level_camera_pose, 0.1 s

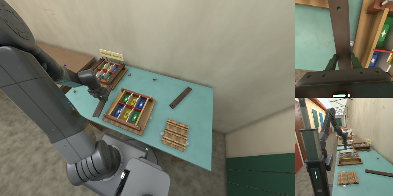R -329 622 408, 0 100 0, 99 0 -16, 43. Base. Head -68 56. Camera 710, 0 83 56, 100 0 0
R418655352500600500599500484043 B500500500 E500500

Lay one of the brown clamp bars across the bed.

R428649352500600500596500473034
